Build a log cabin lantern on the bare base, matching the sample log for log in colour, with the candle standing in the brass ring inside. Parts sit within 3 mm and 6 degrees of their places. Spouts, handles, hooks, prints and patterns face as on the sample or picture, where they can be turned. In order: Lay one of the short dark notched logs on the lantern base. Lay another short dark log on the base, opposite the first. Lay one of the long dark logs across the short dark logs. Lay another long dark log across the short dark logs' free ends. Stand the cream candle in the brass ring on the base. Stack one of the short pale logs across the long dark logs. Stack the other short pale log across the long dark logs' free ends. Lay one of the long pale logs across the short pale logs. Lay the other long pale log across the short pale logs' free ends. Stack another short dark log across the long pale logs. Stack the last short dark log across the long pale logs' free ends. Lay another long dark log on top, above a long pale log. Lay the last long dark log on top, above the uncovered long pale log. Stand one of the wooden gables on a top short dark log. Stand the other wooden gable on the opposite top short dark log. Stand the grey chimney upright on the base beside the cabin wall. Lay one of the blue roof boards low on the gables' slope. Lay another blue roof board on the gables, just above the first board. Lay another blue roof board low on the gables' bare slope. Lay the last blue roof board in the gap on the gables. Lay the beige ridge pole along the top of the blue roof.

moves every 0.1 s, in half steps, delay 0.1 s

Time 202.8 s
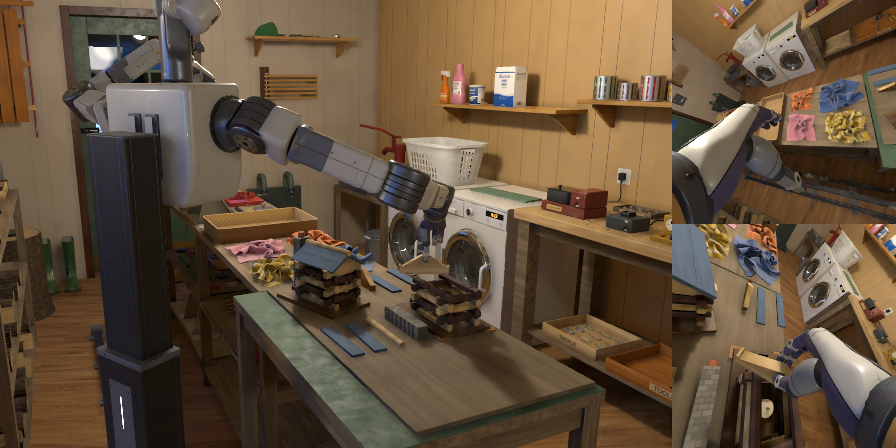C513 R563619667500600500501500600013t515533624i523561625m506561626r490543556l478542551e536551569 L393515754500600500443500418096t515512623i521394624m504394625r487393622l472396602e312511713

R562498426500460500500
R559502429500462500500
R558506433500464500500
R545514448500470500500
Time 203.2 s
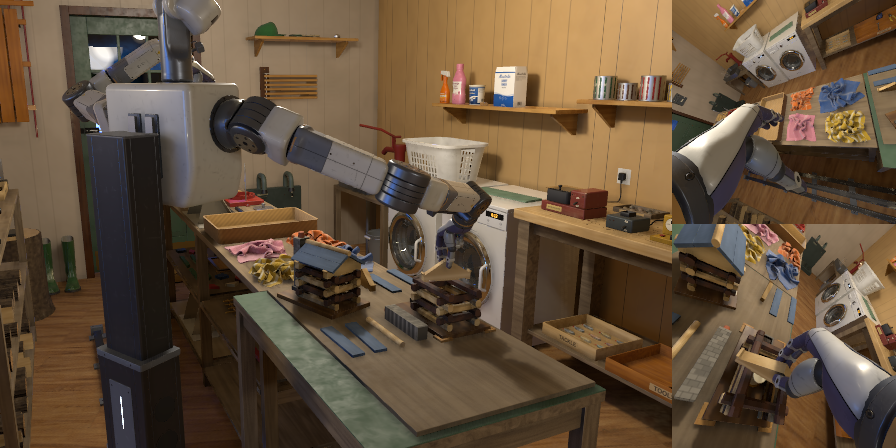C513 R577618650500600500471500596013t515533624i523561625m506561626r490543556l478542551e536552569 L393515754500600500443500418096t515512623i521394624m504394625r487393622l472396602e312511713

R527524470498482499500
R510526486498492499500
R504514495
hold
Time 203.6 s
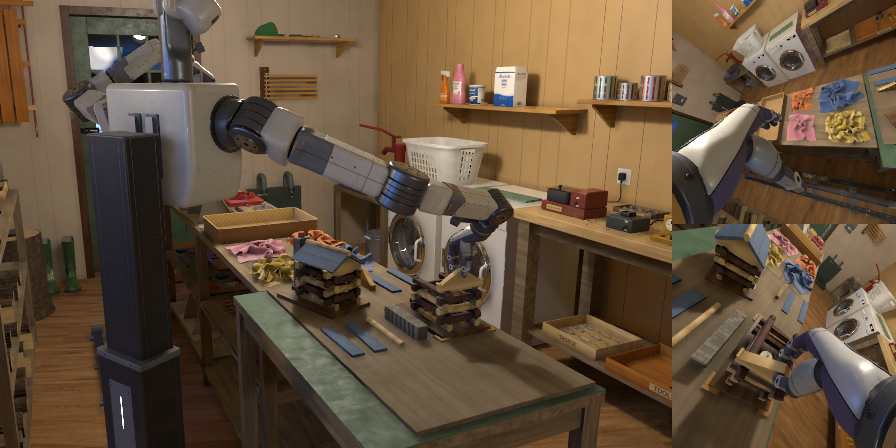C513 R584623643499600500458500591013t515533624i523561625m506561626r490543556l478542551e536554575 L393515754500600500443500418096t515512623i521394624m504394625r487393622l472396602e312511713

R500500500
hold
hold
hold
hold
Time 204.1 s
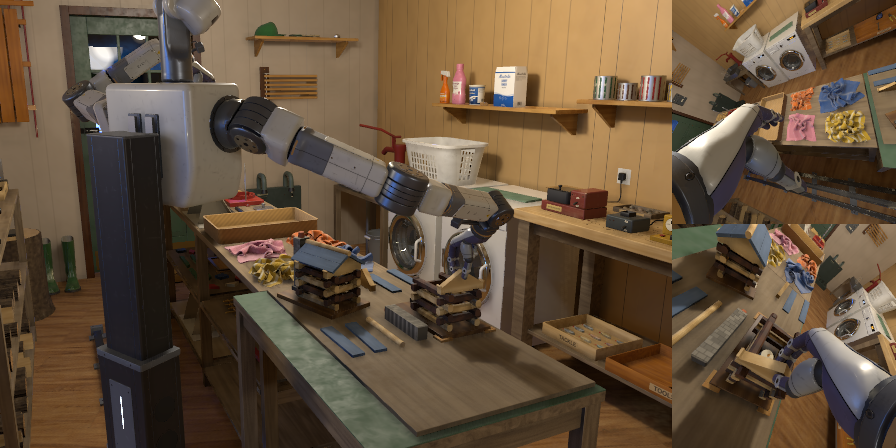C513 R584623642500600500457500591013t515533624i523561625m506561626r490543556l478542551e536554575 L393515754500600500443500418096t515512623i521394624m504394625r487393622l472396602e312511713

R500500500500498500500
hold
hold
R495496503490500493500
R492496506481498486500e507480490
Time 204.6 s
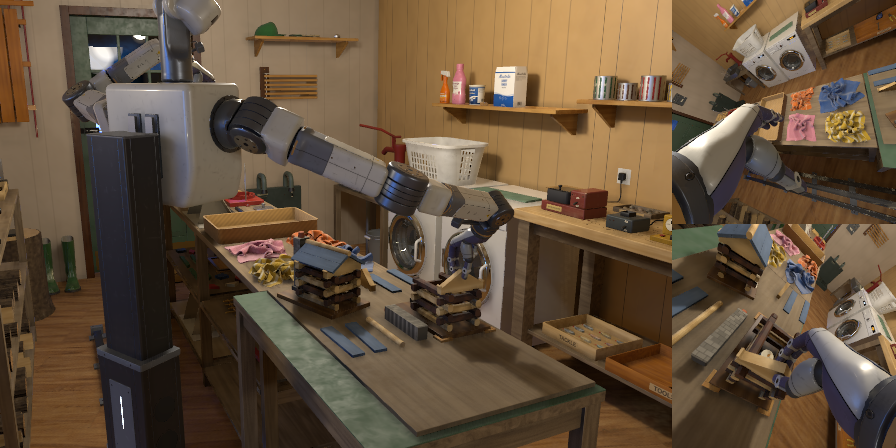C513 R584623642500600500457500590013t515533624i523561625m506561626r490543556l478542551e536554576 L393515754500600500443500418096t515512623i521394624m504394625r487393622l472396602e312511713

R495498505485498487500
R498502501
R498504499
R500504500
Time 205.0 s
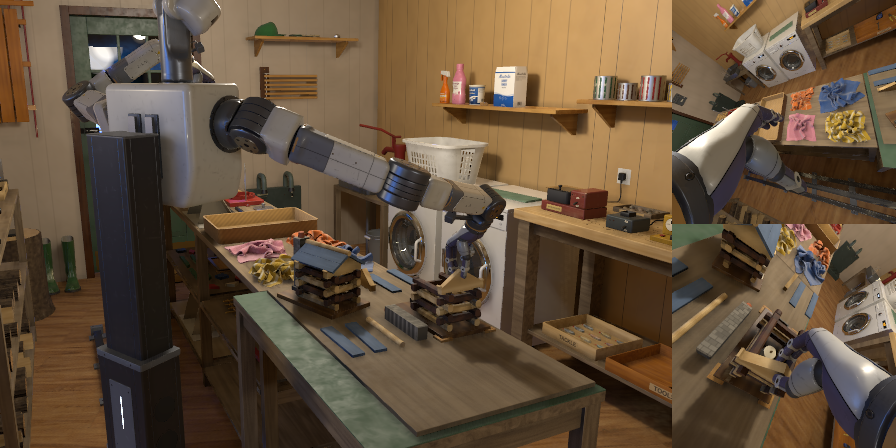C513 R583623643507599490456512589013t515533624i523561625m506561626r490543556l478542551e537551574 L392515754500600500443500418096t515512623i521394624m504394625r487393622l472396602e312511713

R499504502501500502500
R499502504503500503500
R500500500507500504500
R501500496511500505500
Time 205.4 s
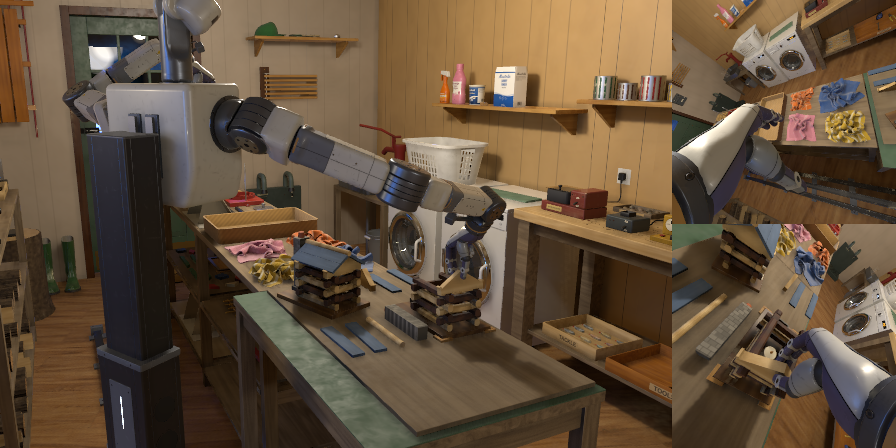C513 R583624643506599492456510589013t515533624i523561625m506561626r490543556l478542551e537552575 L393515754500600500443500418096t515512623i521394624m504394625r487393622l472396602e312511713

R504502493513500506500
R505502491513500506500
R504502493509500505500
R501500496506500502500
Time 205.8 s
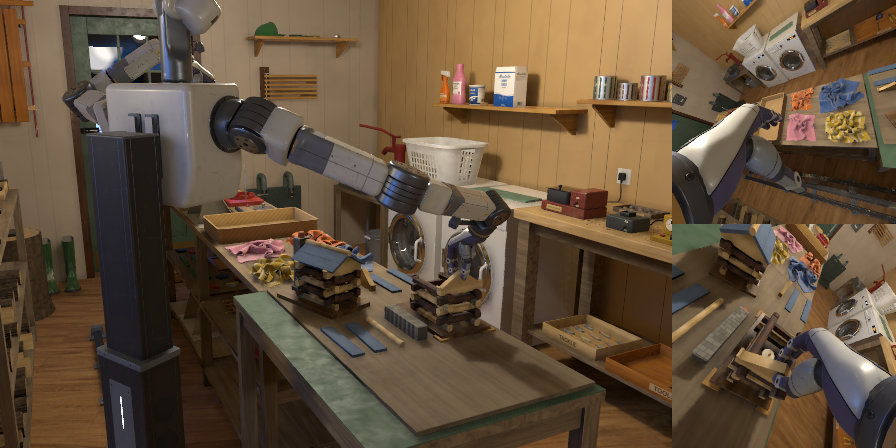C513 R584624642502600500456501590013t515533624i523561625m506561626r490543556l478542551e536553574 L393515754500600500443500418096t515512623i521394624m504394625r487393622l472396602e312511713

R501500498504500501500
hold
hold
hold
